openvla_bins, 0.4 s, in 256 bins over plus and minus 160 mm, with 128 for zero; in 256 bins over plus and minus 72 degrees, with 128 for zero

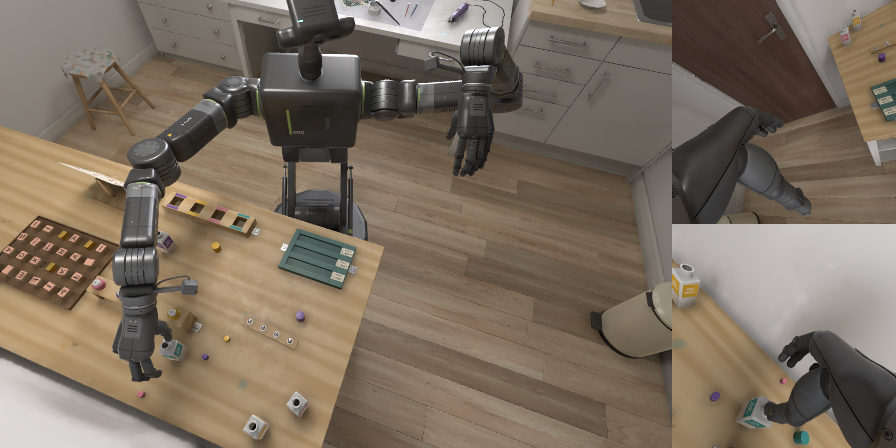R -380 282 729, -3 61 79, -10 79 -61, 58, tips 15 10 124, 24 83 126, 6 83 125, -10 40 66, -22 40 59. L 280 -169 795, -3 55 84, 0 -84 55, 96, tips 15 12 123, 21 -106 124, 4 -106 125, -13 -107 122, -28 -104 102. Base. Camera 901, 2 -55 -84

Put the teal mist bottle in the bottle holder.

120 122 144 133 129 128 155 128 128 128 128 128 128 128 128 128 128 128 128 128 128 128 127 128 128 128 128 128 255 128 128 128 128 128 128 128 128 128 128 128 128 128 128 128 128 128 128
